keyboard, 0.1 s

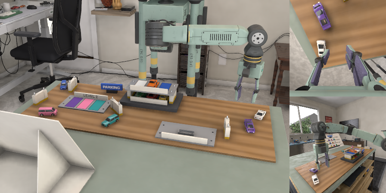R 395 561 1121, -1 100 1, -86 -2 51, 48. Base. Camera 646, 0 45 90, 100 1 0

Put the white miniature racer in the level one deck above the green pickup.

> d16 f3 s5
